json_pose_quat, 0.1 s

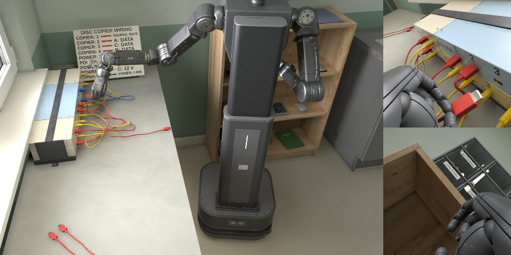R 335 -105 937, 83 27 -49, 37 40 84, 13, tips 14 21 90, 14 57 91, 6 37 62, -9 34 55, -18 32 51. L -70 733 889, -1 31 -95, 100 3 0, 0, tips 15 -31 91, 16 -43 92, 6 -38 53, -9 -36 46, -18 -36 42. Base. Camera -1401 184 1783, 79 5 -62, 7 -100 1
{"right": {"position": [0.335, -0.105, 0.937], "rotation": [0.348, 0.407, 0.761, 0.365], "gripper": 0.013, "thumb": [0.014, 0.021, 0.090], "index": [0.014, 0.057, 0.091], "middle": [0.006, 0.037, 0.062], "ring": [-0.009, 0.034, 0.055], "little": [-0.018, 0.032, 0.051]}, "left": {"position": [-0.070, 0.733, 0.889], "rotation": [0.115, -0.687, -0.709, -0.111], "gripper": 0.000, "thumb": [0.015, -0.031, 0.091], "index": [0.016, -0.043, 0.092], "middle": [0.006, -0.038, 0.053], "ring": [-0.009, -0.036, 0.046], "little": [-0.018, -0.036, 0.042]}, "base": [0.000, 0.000, 0.000]}

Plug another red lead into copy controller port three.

{"right": {"rotation": [0.348, 0.408, 0.761, 0.365], "index": [0.014, 0.057, 0.092]}, "left": {"position": [-0.070, 0.746, 0.880], "rotation": [0.126, -0.629, -0.761, -0.098], "thumb": [0.017, -0.048, 0.080], "index": [0.019, -0.026, 0.079]}}
